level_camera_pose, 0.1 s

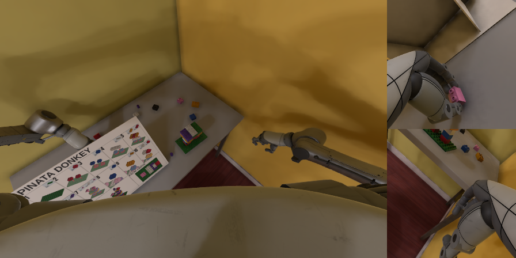R 359 691 283, 0 100 0, -81 0 59, 25, tips 15 22 123, 17 80 124, 7 47 80, -11 43 71. L -514 684 274, 13 97 18, -81 0 58, 25, tips 15 -31 134, 26 -72 135, 7 -72 135, -11 -43 66. Base. Camera 712, 0 87 50, 100 0 0
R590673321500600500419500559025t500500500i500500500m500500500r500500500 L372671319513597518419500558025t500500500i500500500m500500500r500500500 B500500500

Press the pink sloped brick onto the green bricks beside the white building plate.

R590673321500600500419500559026t500501500 L372661319513598518419500558010t503465486i498518494m499518493r500499497
